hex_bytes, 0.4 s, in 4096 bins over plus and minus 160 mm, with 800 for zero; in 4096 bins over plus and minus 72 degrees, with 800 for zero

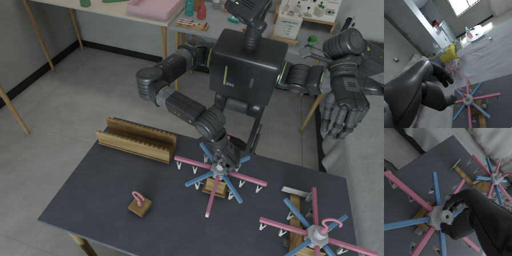R 144 714 496, -21 98 3, 97 21 -15, 22, tips 14 28 123, 24 67 125, 6 65 124, -10 40 62, -21 40 56. L 377 441 421, -7 94 -34, 0 34 94, 23, tips 15 -27 125, 24 -65 126, 7 -66 125, -10 -40 66, -22 -39 59. Base. Camera 861, 4 73 68, 100 -6 0

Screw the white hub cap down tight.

7FA801802808901CEDED58128727CE7F47C87E87F97BD7E280280D7DE7F97FD7EB800800800800800800C0D800800800800800800800800800800800800800800800800800800
